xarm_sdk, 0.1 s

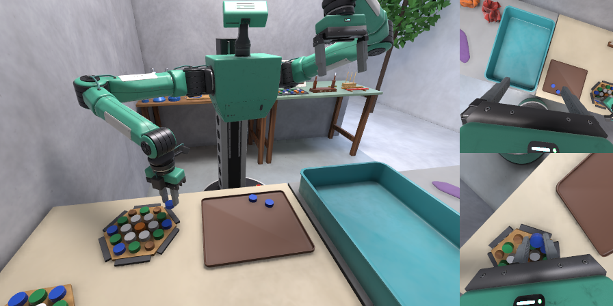R 531 -421 846, 0 1 -100, 64 77 0, 29. L 620 58 1230, 39 1 -92, -4 -100 -3, 110. Base. Camera 1081 -391 1313, -83 26 -50, 30 95 -1
right.set_servo_cartesian([530.7, -421.3, 845.8, 179.8, -0.4, 140.3])
right.set_gripper_position(227)
left.set_servo_cartesian([620.0, 58.5, 1229.7, -178.3, -22.6, -2.7])
left.set_gripper_position(850)
base.move(0.0, 0.0, 0.0)

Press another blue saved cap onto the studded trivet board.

right.set_servo_cartesian([511.3, -455.9, 841.4, 180.1, -0.3, 140.3])
right.set_gripper_position(3)
left.set_servo_cartesian([620.0, 58.1, 1230.5, -178.3, -22.6, -2.7])
base.move(-0.1, -0.1, 0.0)
